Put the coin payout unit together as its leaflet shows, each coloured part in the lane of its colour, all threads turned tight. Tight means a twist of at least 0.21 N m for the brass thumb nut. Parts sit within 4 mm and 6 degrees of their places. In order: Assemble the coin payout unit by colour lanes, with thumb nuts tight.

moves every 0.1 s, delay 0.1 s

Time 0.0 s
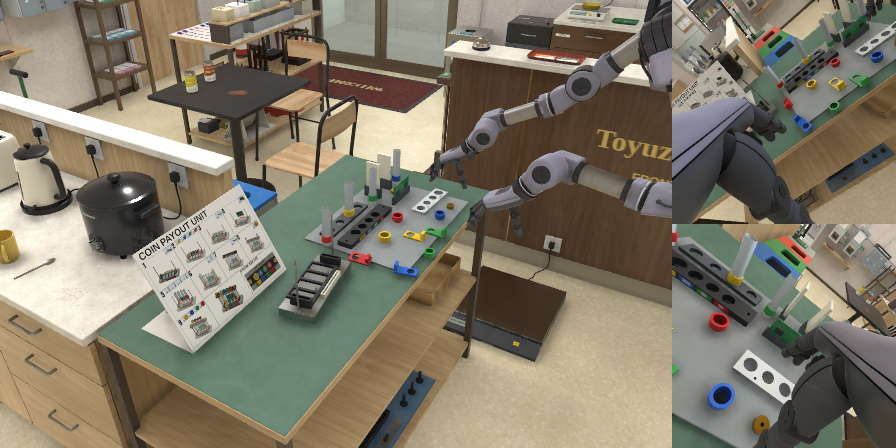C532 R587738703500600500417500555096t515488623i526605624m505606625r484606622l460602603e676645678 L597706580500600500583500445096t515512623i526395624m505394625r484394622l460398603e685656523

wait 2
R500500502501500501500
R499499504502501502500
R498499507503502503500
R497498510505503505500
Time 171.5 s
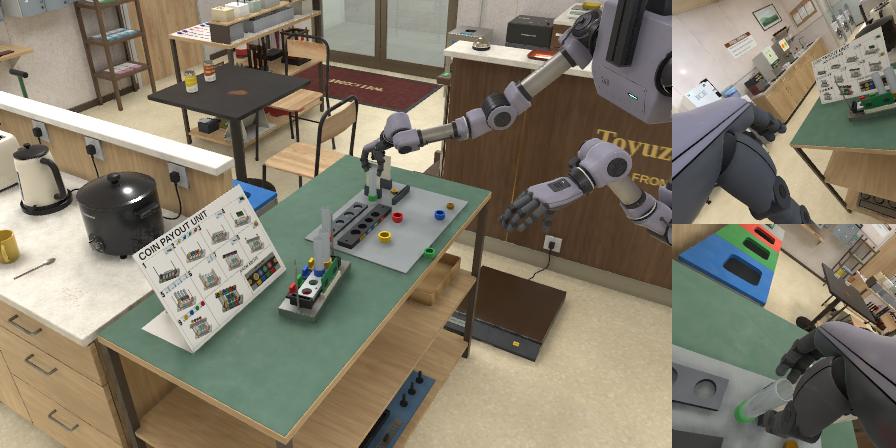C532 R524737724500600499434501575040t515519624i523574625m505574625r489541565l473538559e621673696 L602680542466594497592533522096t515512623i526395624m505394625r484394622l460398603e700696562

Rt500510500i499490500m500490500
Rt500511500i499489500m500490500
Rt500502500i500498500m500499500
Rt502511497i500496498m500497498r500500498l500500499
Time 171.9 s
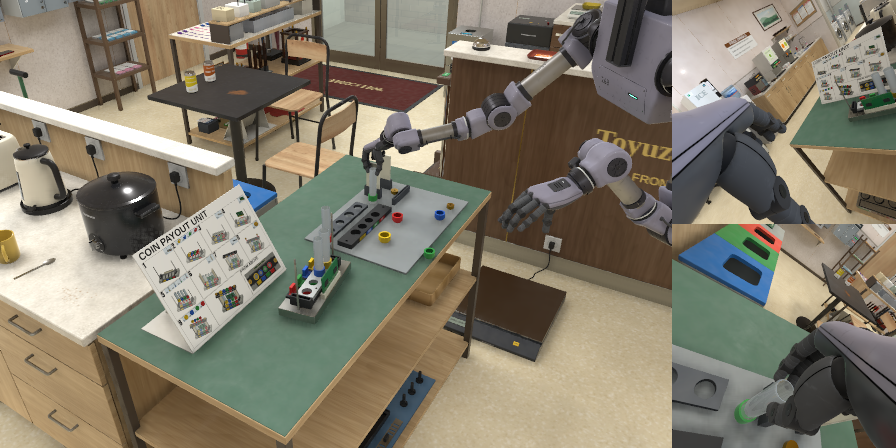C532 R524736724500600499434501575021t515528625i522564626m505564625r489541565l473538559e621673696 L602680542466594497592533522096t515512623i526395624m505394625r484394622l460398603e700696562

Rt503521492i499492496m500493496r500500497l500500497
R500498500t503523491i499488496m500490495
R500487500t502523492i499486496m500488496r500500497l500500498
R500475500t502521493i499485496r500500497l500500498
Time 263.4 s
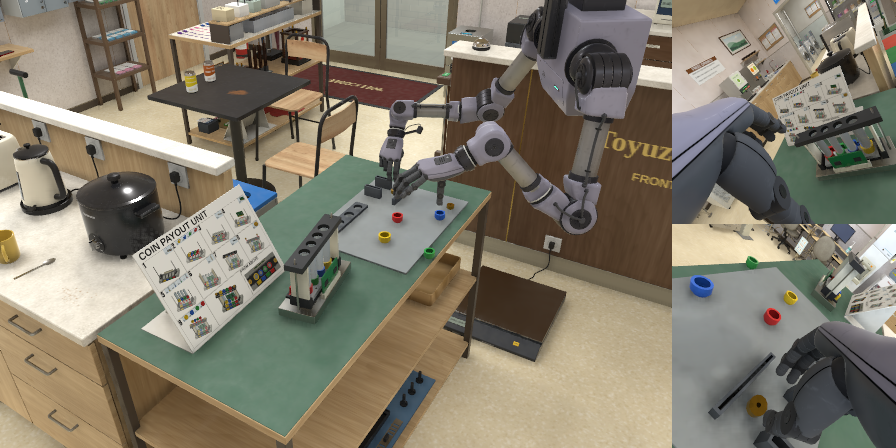C532 R546750739500600500468500405041t515519624i523575625m505575625r489540567l473538560e625686741 L544680579466594504594533502096t515512623i526395624m505394625r484394622l460398603e644696578

hold
R499508500
R499517500
R500523500
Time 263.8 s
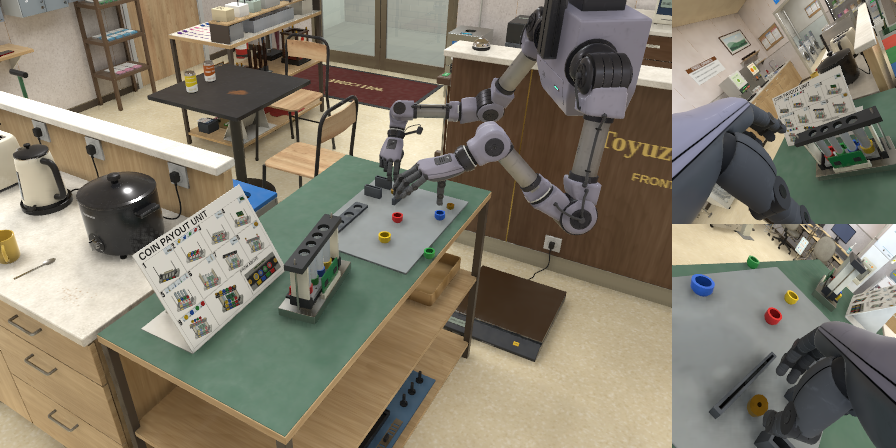C532 R545752739500600500468500405041t515519624i523575625m505575625r489540567l473538560e625686741 L544680579466594504594533502096t515512623i526395624m505394625r484394622l460398603e645696578

R500525501
R500523501
R499519500
R500512500
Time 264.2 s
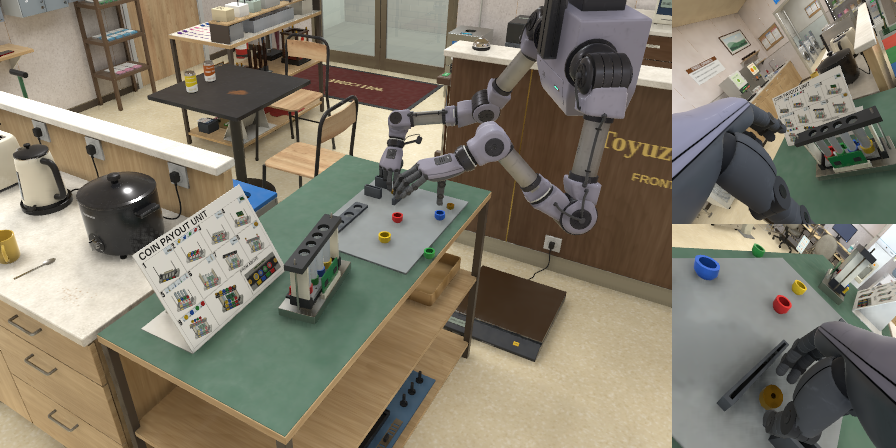C532 R545761740500600500468500405041t515519624i523575625m505575625r489540567l473538560e620686738 L544680579466594504594533502096t515512623i526395624m505394625r484394622l460398603e645696579

R500508500
R500504500
hold
hold
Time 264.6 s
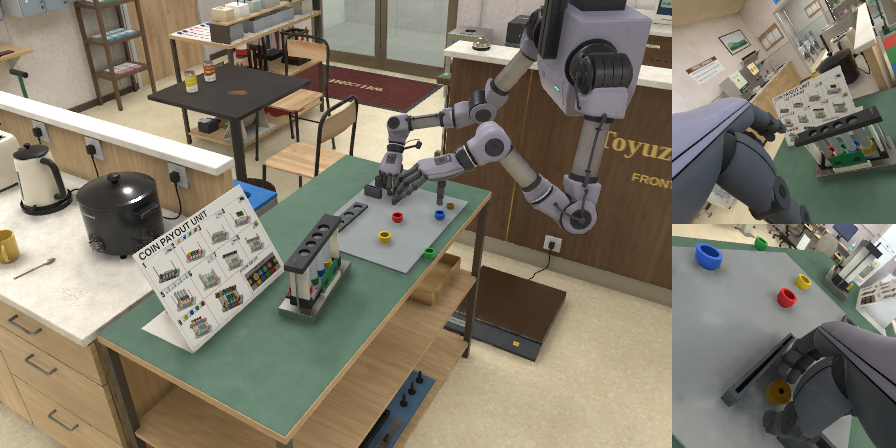C532 R545765739500600500468500405041t515519624i523575625m505575625r489540567l473538560e618685737 L544680579466594504594533502096t515512623i526395624m505394625r484394622l460398603e645696578

hold
Rt500503500i500497500m500497500
Rt500506500i499494500m500493500
Rt500509500i499491500m500490500
Rt500510500i499490500m500490500
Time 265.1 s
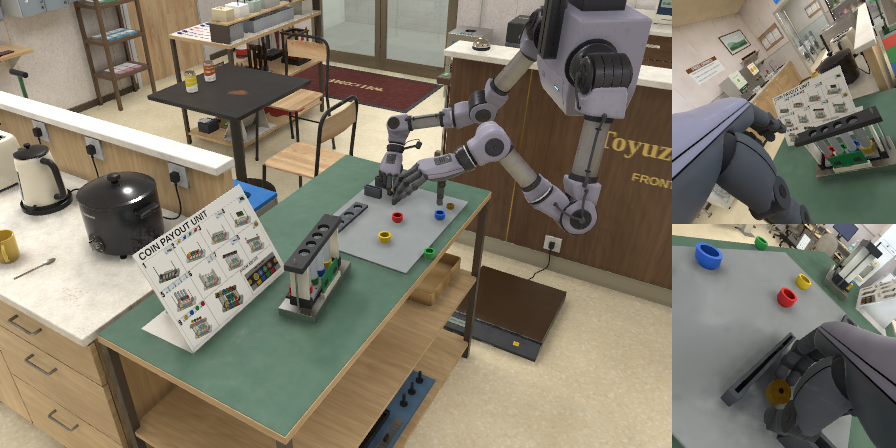C532 R545765740500600500468500405032t515523624i523571625m505570625r489540567l473538560e618685737 L544680579466594504594533502096t515512623i526395624m505394625r484394622l460398603e645696578

Rt500508500i500496500m500495500
Rt500498500i500499500m500499500
Rt501505498i500497499m500497498r500500498l500500499
Rt501512496i499493498m500494497r500500497l500500497
Rt502517495i499491498m500492497r500500497
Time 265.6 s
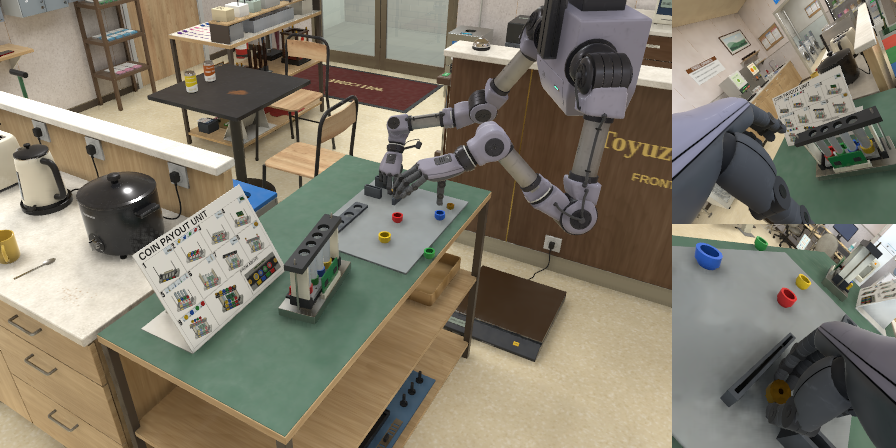C532 R545765739500600500468500405023t515527624i522566625m505564625r489540566l473538560e618685737 L544680579466594504594533502096t515512623i526395624m505394625r484394622l460398603e645696578

Rr500500497l500500497
R500493500t501516495i499491497m500492497r500500497l500500498
R500481500r500500497l500500498
R499467500m500492497r500500497l500500498
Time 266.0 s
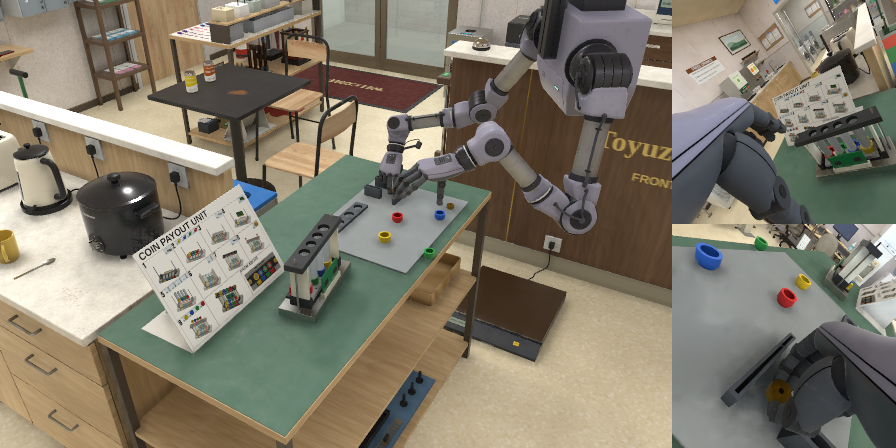C532 R545765739500600500468500405020t515529623i522565625m505563625r489540562l473538556e619685737 L544680579466594504594533502096t515512623i526395624m505394625r484394622l460398603e645696578

R497457500t502516496r500501497l500500498
R495451499500498500500
R494447498500497500500r500501498l500501498
R491447497500497500500
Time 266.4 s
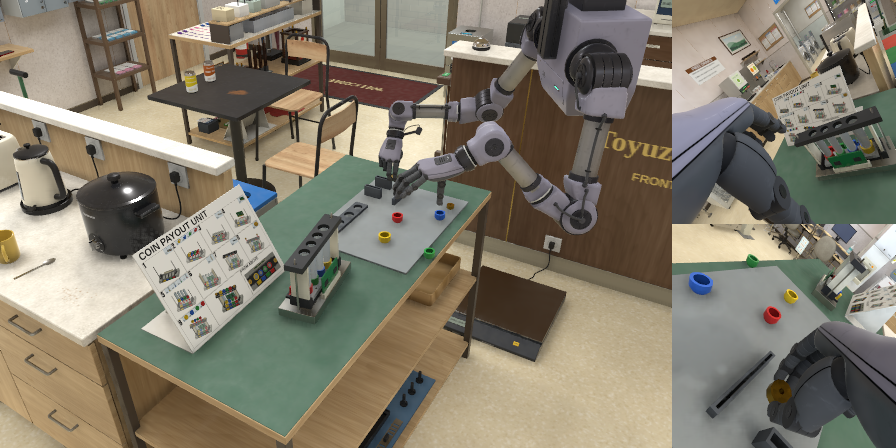C532 R545751739500600500468500405020t514529624i522565625m505563625r488541559l473538554e625686741 L544680579467594504594533502096t515512623i526395624m505394625r484394622l460398603e645696578

R488446497500496500500
R485448496499495499500t503517495r500501499l500501499
R483448496499494499500
R481449495499493500500
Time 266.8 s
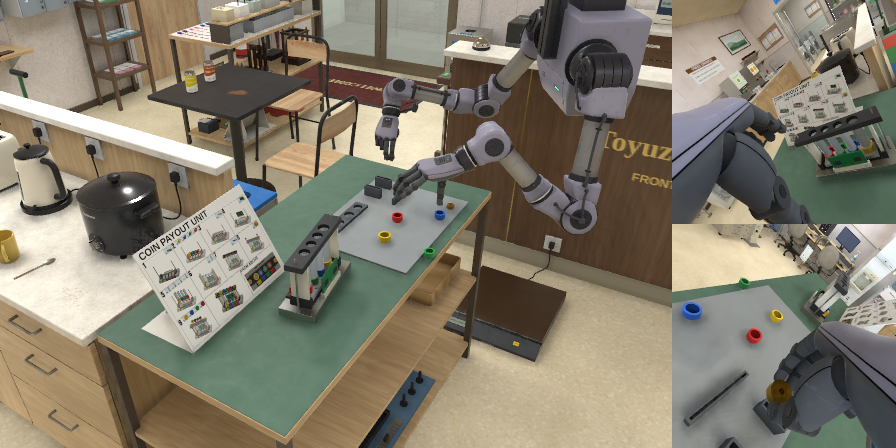C532 R541729738499600501473501404020t514529624i522565625m505563625r488542557l473539552e622683745 L544680579466594504594533502096t515512623i526395624m505394625r484394622l460398603e645696578

R480452495500492500500
R479455494500493500500
R482464495500494499500
R489476497500496499500
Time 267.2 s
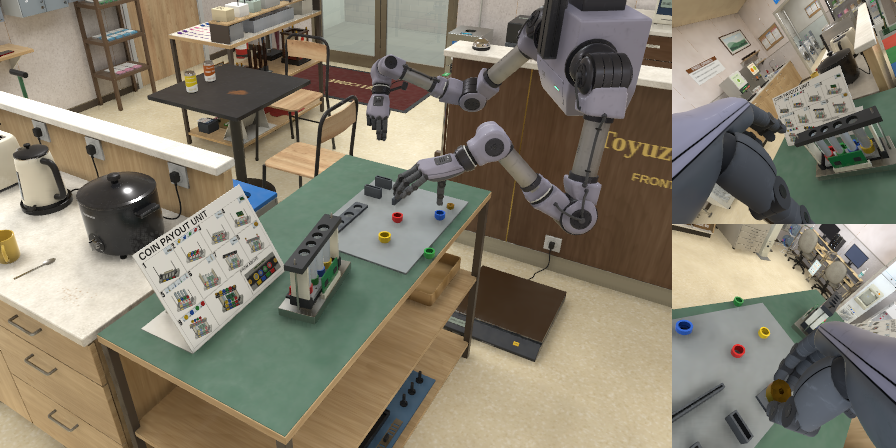C532 R532706736499600501484500401020t515529624i522565625m505563625r488542556l472540551e609676744 L544680579466594504594534502096t515512623i526395624m505394625r484394622l460398603e645696579

R494487498
hold
hold
hold
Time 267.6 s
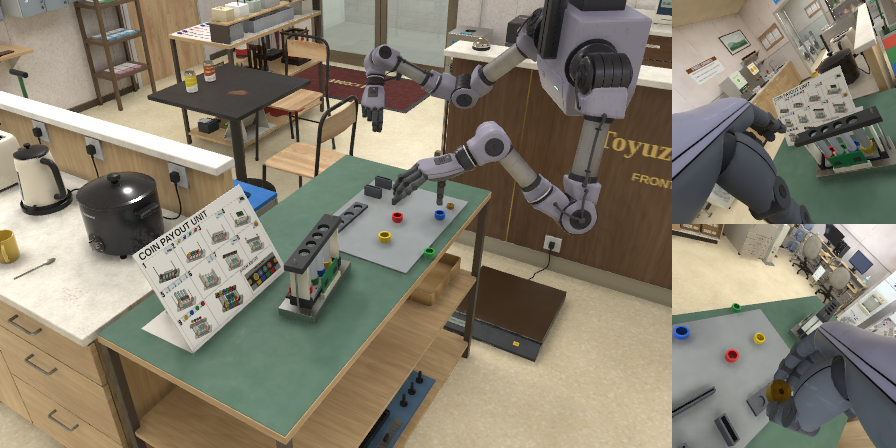C532 R529700735500600500488501401020t515529624i522565625m505563625r488542556l472540551e604673743 L544680579466594504594533502096t515512623i526395624m505394625r484394622l460398603e645696578

B501502504
B505509515
B511519531
B517529548
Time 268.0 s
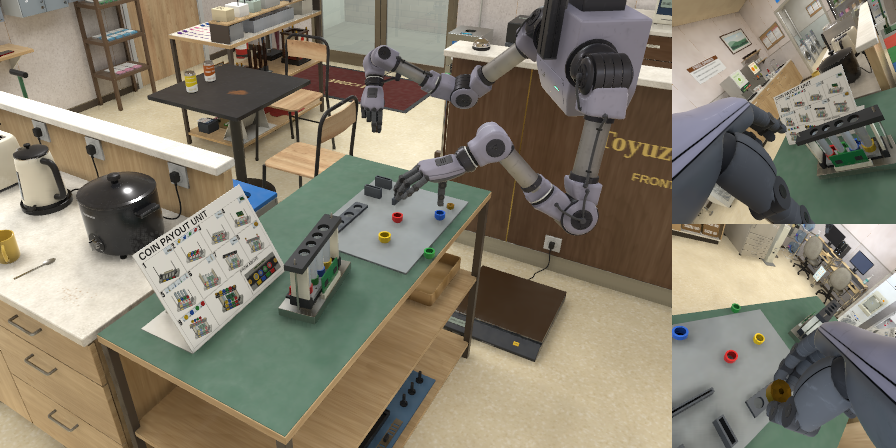C532 R528700734500600501488501401020t515529624i522565625m505563625r488542556l472540551e602673741 L545680578466594504594533503096t515512623i526395624m505394625r484394622l460398603e645696577

B521536561
B523542570
B524544574
B523543572
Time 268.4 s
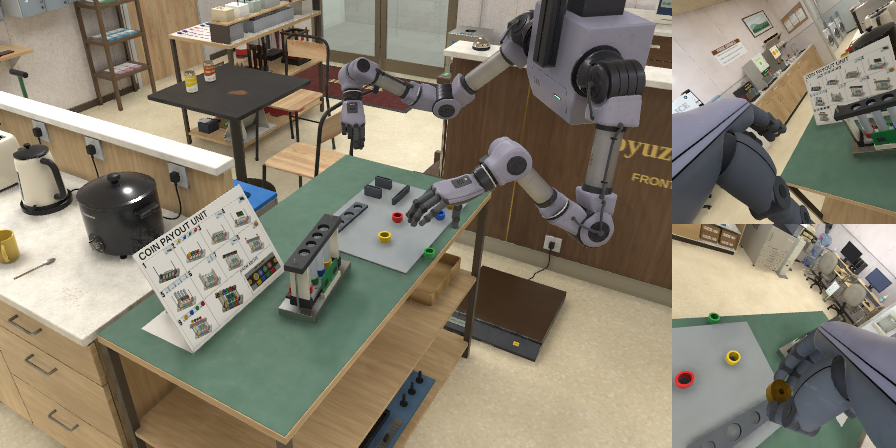C532 R508700695500600500505500400020t515529624i522565625m505563625r488542556l472540551e580673715 L551680544466594498592534519096t515512623i526395624m505394625r484394622l460398603e650696561

B522540567
B520536559
B516528547
B510518531
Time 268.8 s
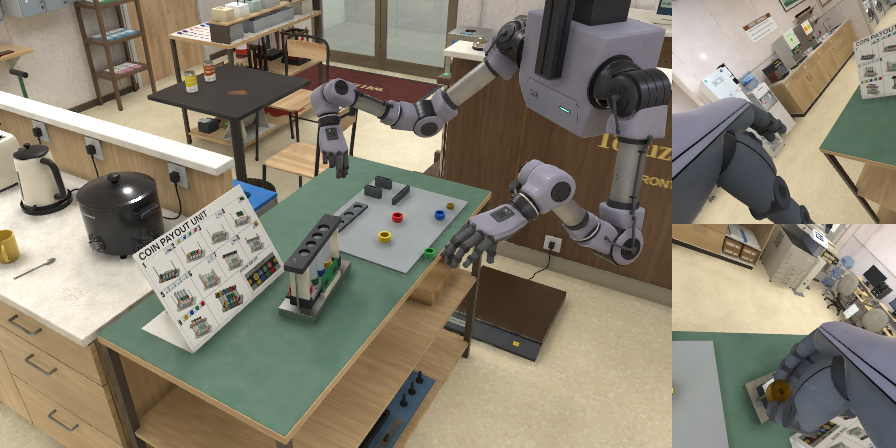C532 R494700647500600501525501403020t515529624i522565625m505563625r488542556l472540551e561673681 L565680507467594492587534536096t515512623i526395624m505394625r484394622l460398603e659696543

B504507514
hold
hold
hold
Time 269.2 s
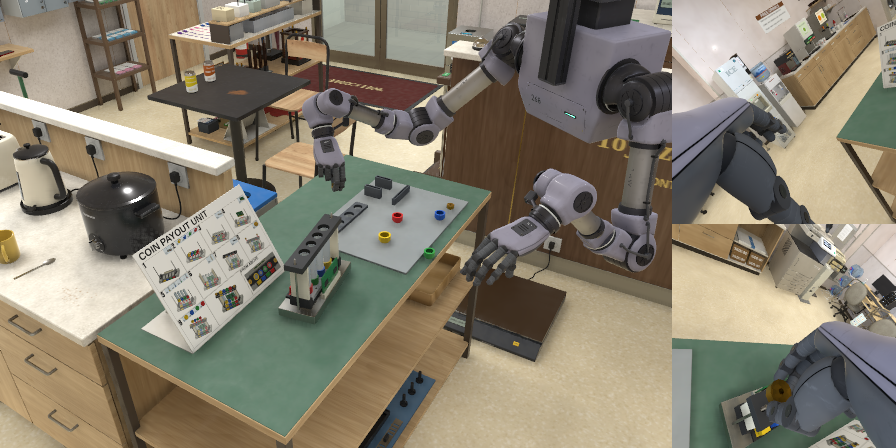C532 R492700633500600501530501405020t515529624i522565625m505563625r488542556l472540551e557673671 L571680497468594490585533541096t515512623i526395624m505394625r484394622l460398603e662696539

hold
R500500500
hold
hold
R494508491500497500500
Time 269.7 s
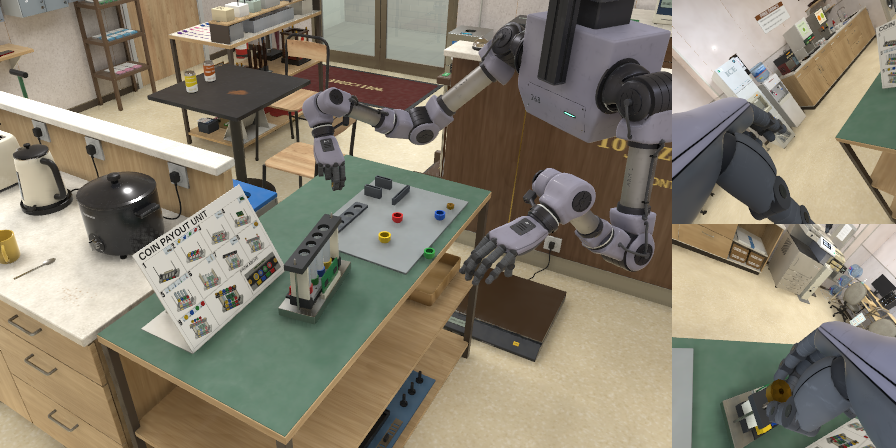C532 R492700634500600501530501405020t515529624i522565625m505563625r488542556l472540551e557673672 L571680498468594490585533541096t515512623i526395624m505394625r484394622l460398603e662696539

R489517483501493499500t501517495r500501499l500501499
R489526481501493499500
R493529488501495499500
R498525495
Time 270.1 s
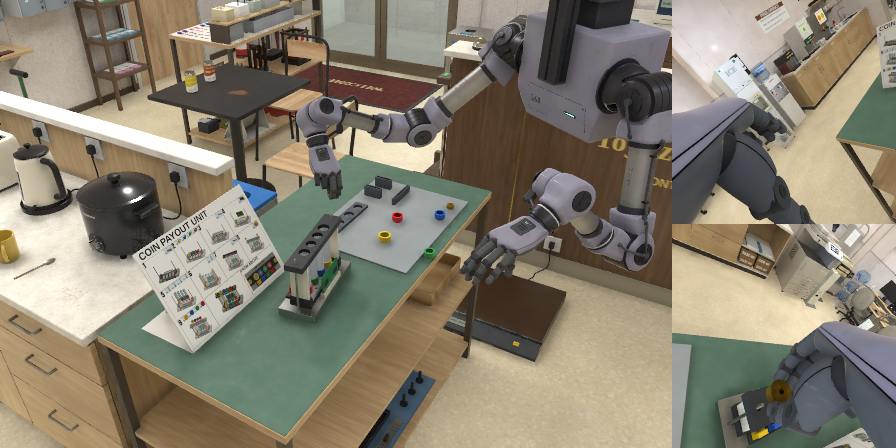C532 R489705629501600501535501406020t515529624i522565625m505563625r488543556l472540551e554671663 L571680498468594489585533541096t515512623i526395624m505394625r484394622l460398603e662696539

R500516498
R500508499500500501500
hold
hold
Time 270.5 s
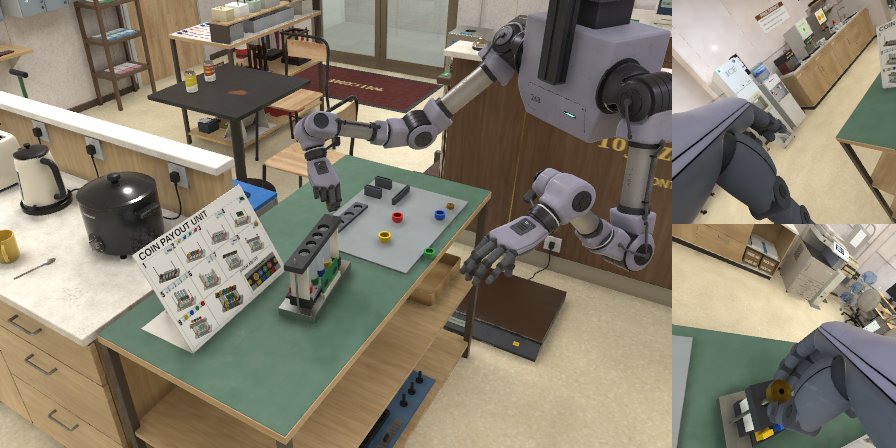C532 R488714627502600502538501408020t514529624i522565625m505563625r488543555l472540551e554671659 L571680498468594490585533541096t515512623i526395624m505394625r484394622l460398603e662696539

hold
hold
hold
R500499501
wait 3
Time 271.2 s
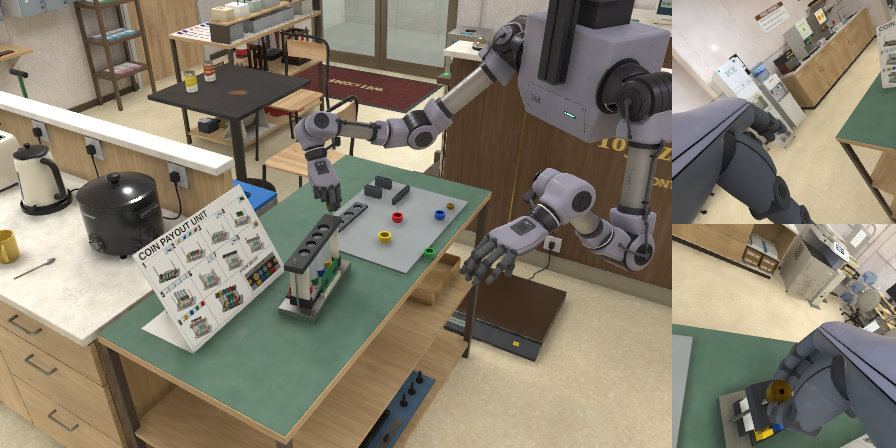C532 R488714628501600502538501408020t514529624i522565625m505563625r488543555l472540551e554671660 L571680498468594490585533541096t515512623i526395624m505394625r484394622l460398603e662696539

hold
R500501500500500501500
R500503500
R500504500501500501500
R500503500501500501500
R500503500500500502500
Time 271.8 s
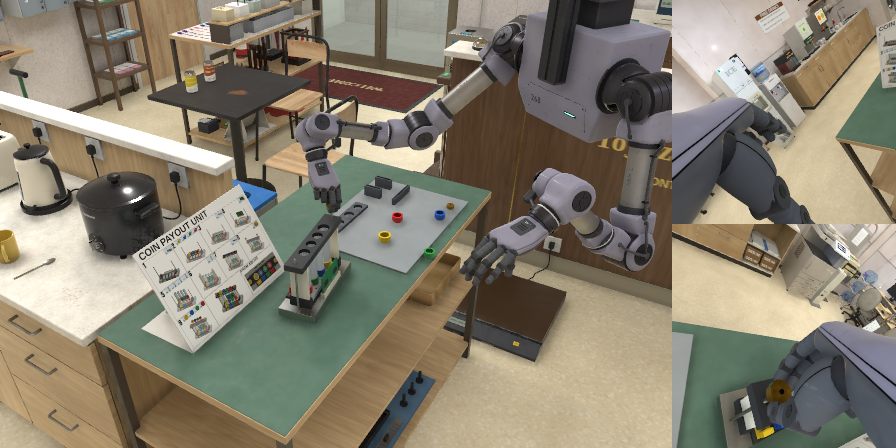C532 R488715628500600502538502408020t514529624i522565625m505563625r488543555l472540551e554672660 L571680498468594490585533541096t515512623i526395624m505394625r484394622l460398603e662696539

R500503500500500502500
R500503500t503517494i499492498
R500503500
R500503500
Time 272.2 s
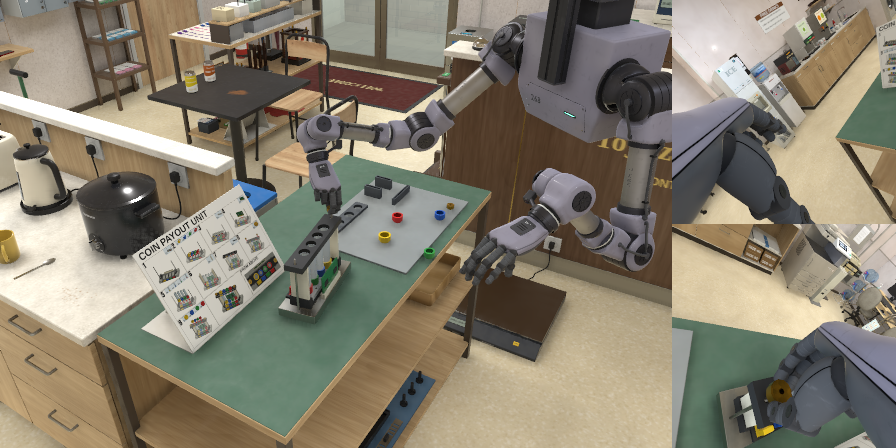C532 R488716628498600502538503408020t515529624i522565625m505563625r488543555l472540551e555673660 L571680498468594490585533541096t515512623i526395624m505394625r484394622l460398603e662696539

R500502500
R500501500
R500502500
R500503500
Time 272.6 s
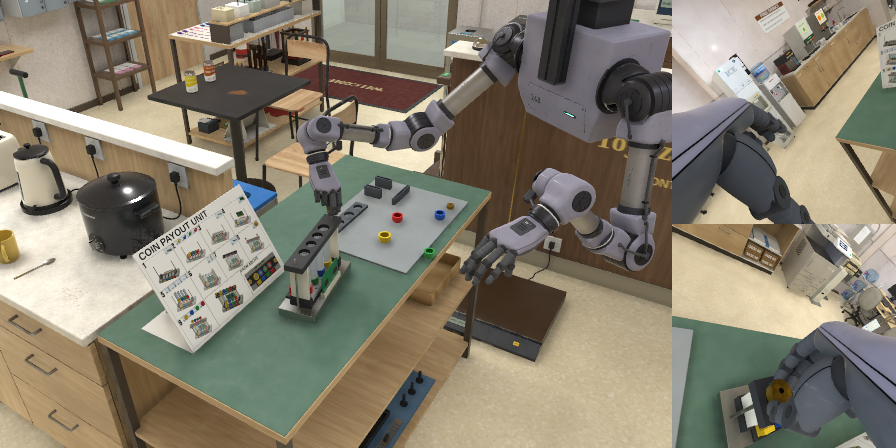C532 R488717628498600502538503408020t515529623i522565625m505563625r488543555l472540551e555673660 L571680498468594490585533541096t515512623i526395624m505394625r484394622l460398603e662696539

R500504500
R499504500
R500505500
R500504500
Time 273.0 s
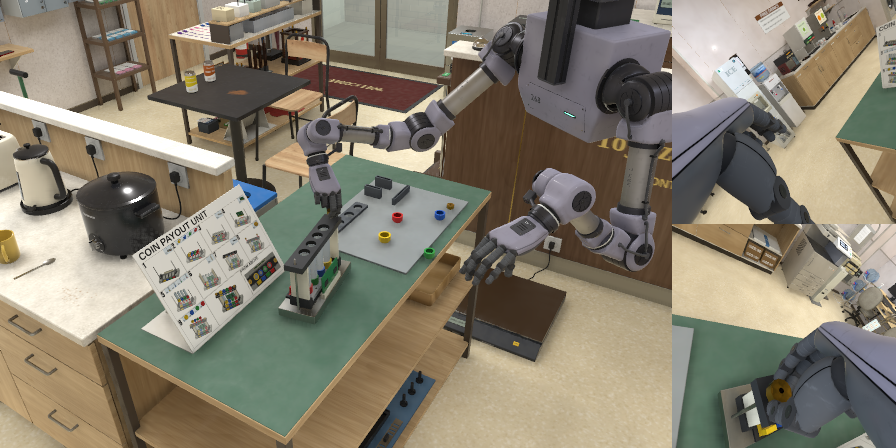C532 R488719628498600502538503408020t515529623i522565625m505563625r488543555l472540551e555673659 L571680498468594490585533541096t515512623i526395624m505394625r484394622l460398603e662696539

R500504500
hold
R500501500
hold
hold
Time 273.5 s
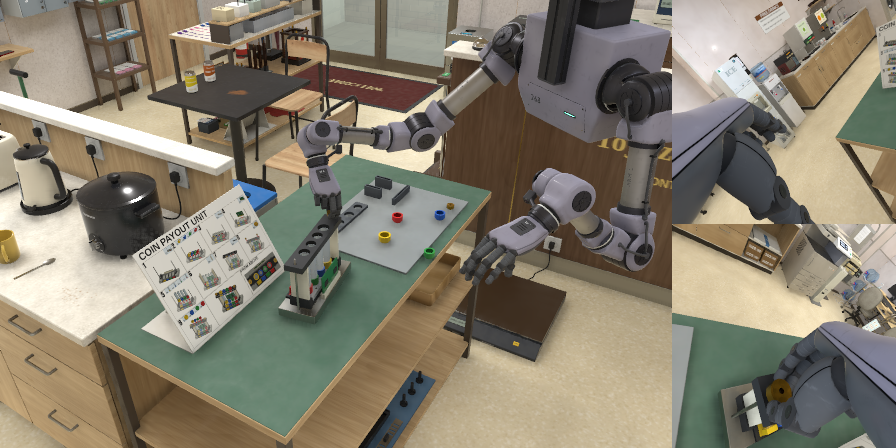C532 R488720628498600502538503408020t515529623i522565625m505563625r488543555l472540551e555673659 L571680498468594490585533541096t515512623i526395624m505394625r484394622l460398603e662696539

R500501500500512500500
R500501500500525501500
R500502501500539501500t501516495
R500502501500548501500
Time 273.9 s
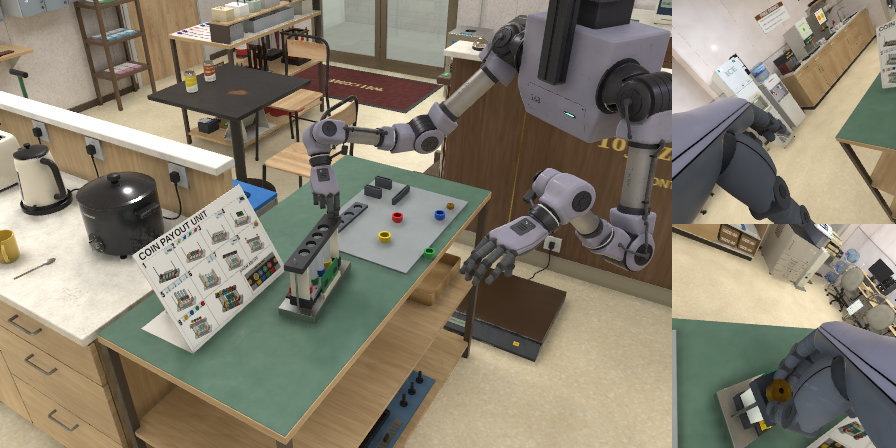C532 R488720628498600503517503401020t515529623i522565625m505563625r488543555l472540551e559676662 L571680498468594490585533541096t515512623i526395624m505394625r484394622l460398603e662696539

R500501501499552502500
R500501500499553502500
R500501500499553502500
R500501500499553502500
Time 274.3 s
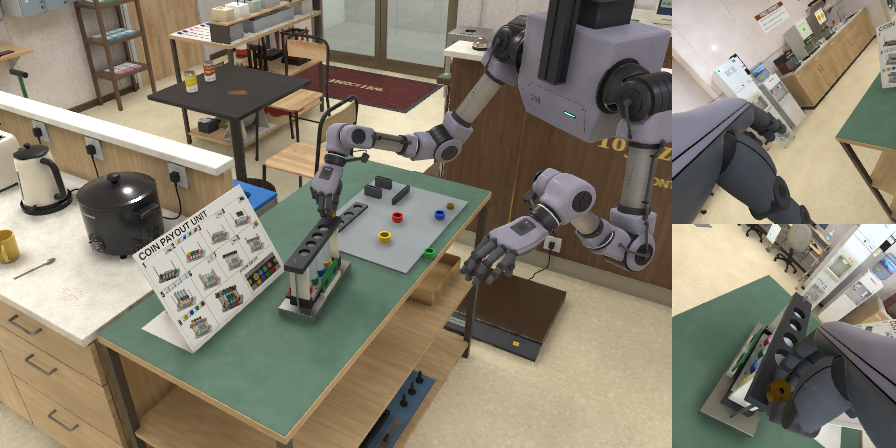C532 R488720628499600503455502410020t515529623i522565625m505563625r488543555l472540551e574686668 L571680498468594490585533541096t515512623i526395624m505394625r484394622l460398603e662696539

R500501501499553502500
R500501501500553502500
R500501501500553502500
R500501501500553502500
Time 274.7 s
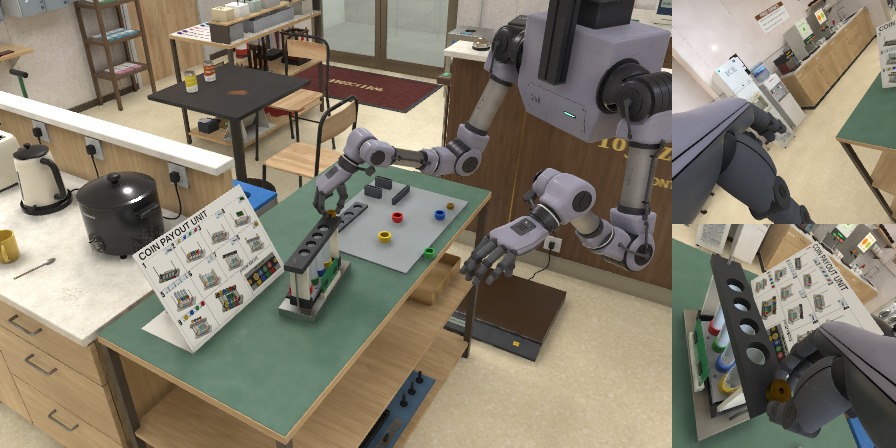C532 R488720628499600502404499473020t515529623i522565625m505563625r488543555l472540551e586693657 L571680498468594489585533541096t515512623i526395624m505394625r484394622l460398603e662696539

R500501501501553502500
R500501500501553501500
R500501500500552501500
R500501501500553501500
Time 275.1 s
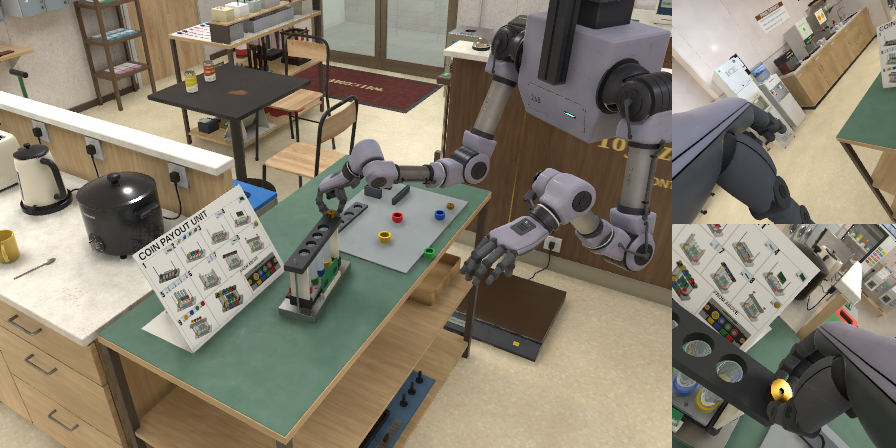C532 R488720628498600502407498536020t515529623i522565625m505562625r488543555l472540551e589691640 L571680498468594489585534541096t515512623i526395624m505394625r484394622l460398603e662696539

R500501501500554501500
R500501501500553501500
R500501501500553501500
R500501501500551501500
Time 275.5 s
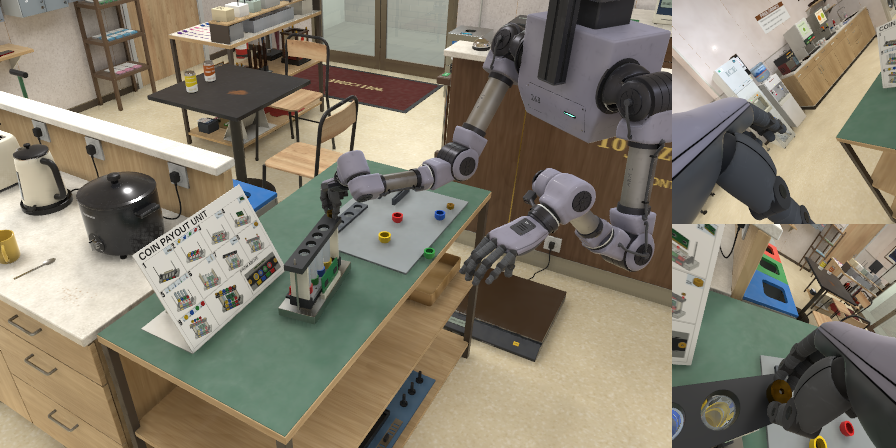C532 R488720628498600501456498590020t514529623i522564625m505562625r488543555l472540551e578683630 L571680498468594489585534541096t515512623i526395624m505394625r484394622l460398603e662696539

R500500501500544500500
R500500501500535500500
R501500501501521499500
hold
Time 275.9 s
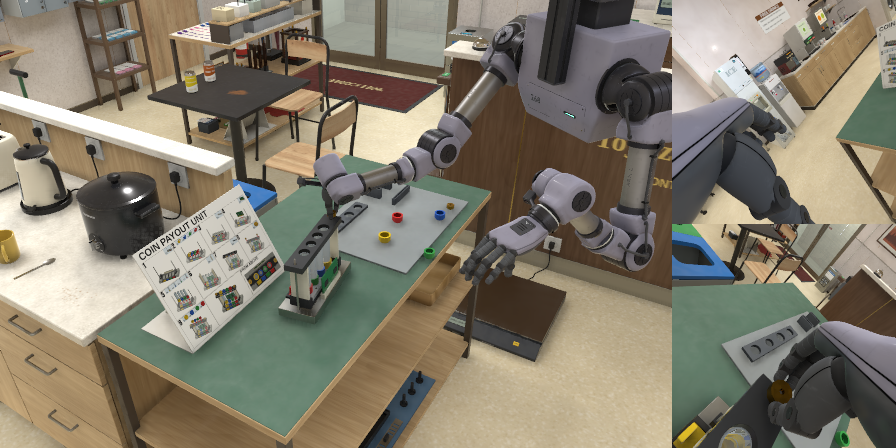C532 R488720628497600502520498598020t514529623i522564625m505563625r488543555l472540551e563671626 L571680498468594489585534541096t515512623i526395624m505394625r484394622l460398603e662696539

hold
R501501501500500500500
hold
Rt502513497i500494498m500495498
R500501501499502499500t501504499i500498499m500498499
R499501501498502498500t500499500i500501500m500501500
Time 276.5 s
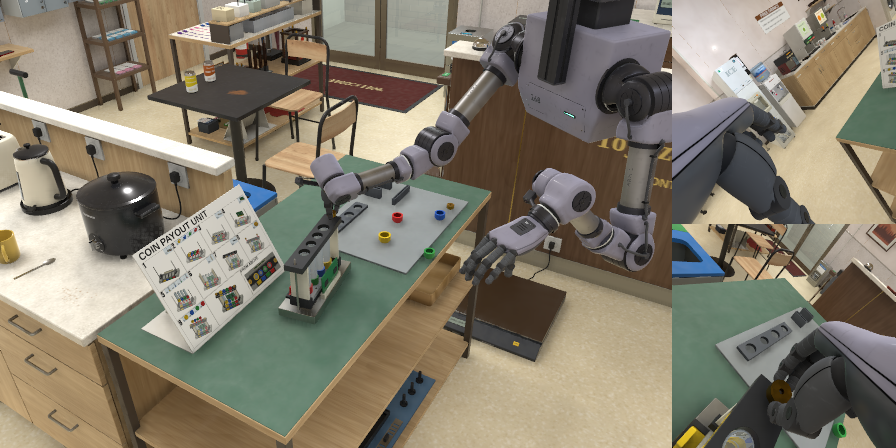C532 R488720627498600503523498597020t514528623i522564625m505563625r488543555l472540551e561669625 L571680498468594490585533541096t515512623i526395624m505394625r484394622l460398603e662696539

R499501501498491498500
R500500501499476499500i500501500m500501500
R501501500500461500500t501500500i500501500m500501500
R500501500500452500500t500498500i500503500m500503500
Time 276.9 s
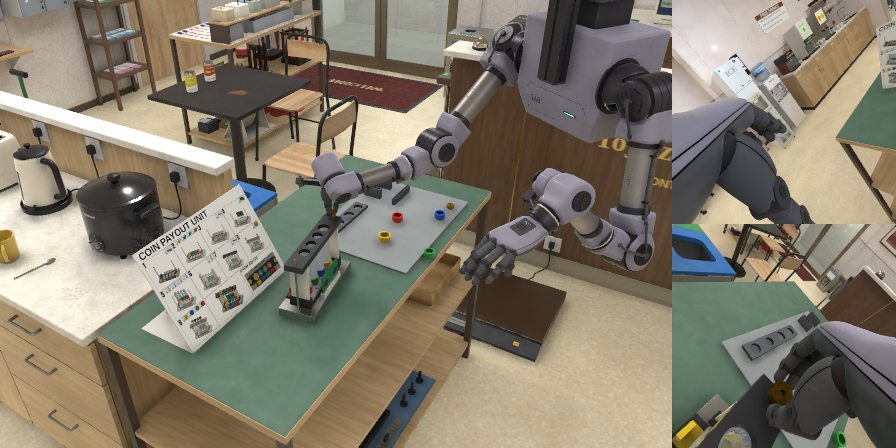C532 R488720628500600500510500600024t514526624i522565625m505564625r488543555l472540551e564671626 L571680498468594490585533541096t515512623i526395624m505394625r484394622l460398603e662696539

R500500500500448500500t500495500i501505500m500508500r500499503l500499502
R500500500500447500500i500505500m500506500r500499505l501498505
R501500500500447501500m500504500r500499505l501498506
R500500501500446501500t501500500r500499505l500498505
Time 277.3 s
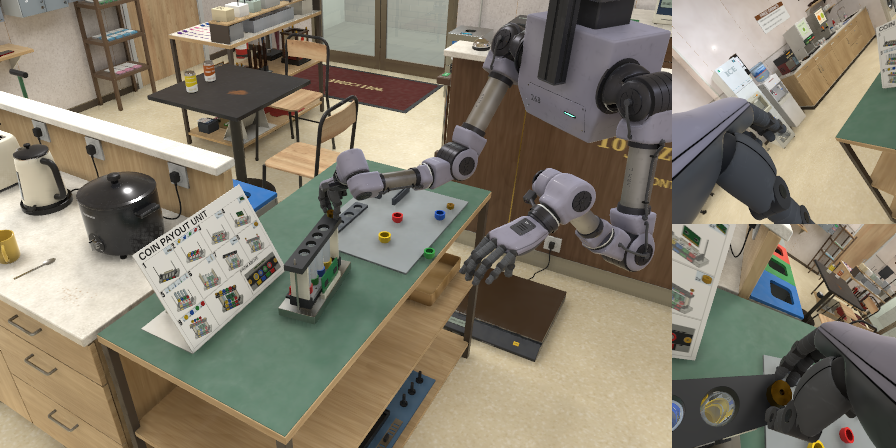C532 R488720628501600500443500582034t514522624i523570625m505571625r488542558l472539553e579684632 L571680498468594490585533541096t515512623i526395624m505394625r484394622l460398603e662696539

R500499501499446501500r500499505l500499504
R499499500499446500500r500498504
R499499500499447500500r500499503
R500500500499447500500
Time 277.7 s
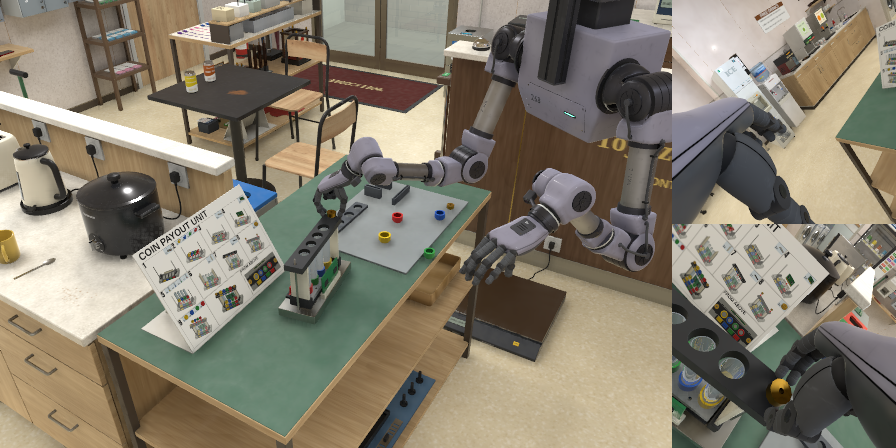C532 R488720628501600501402501520035t515522624i523572625m505572625r489541565l473537559e588692643 L571680498468594490585533541096t515512623i526395624m505394625r484394622l460398603e662696539

R500499500499446500500
R500499500499446500500
R499499500498446500500
R499499500498446499500
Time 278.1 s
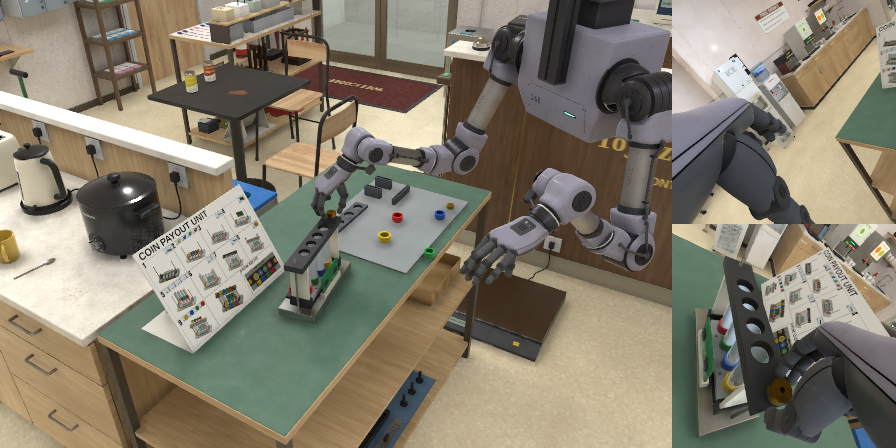C532 R488721628500600502410501457035t515522624i523572625m505572625r489540566l473537559e584692660 L571680498468594490585533541096t515512623i526395624m505394625r484394622l460398603e662696539

R499498500499447499500
R499499500499447499500
R500499500499447499500
R499499500499447498500
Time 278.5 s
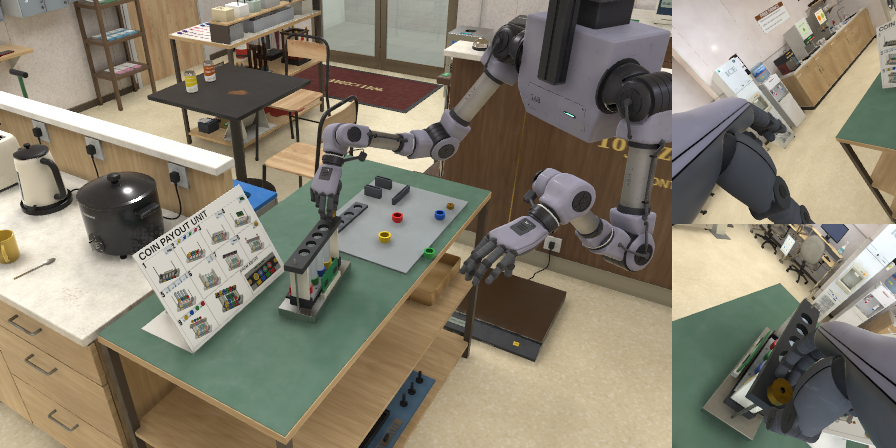C532 R488721628499600502474502403035t515522624i523572625m505572625r489540566l473537559e570684668 L571680498468594490585533541096t515512623i526395624m505394625r484394622l460398603e662696539

R499499499499447498500
R499498499499447499500
R501498499500456499500
R501498499500466499500
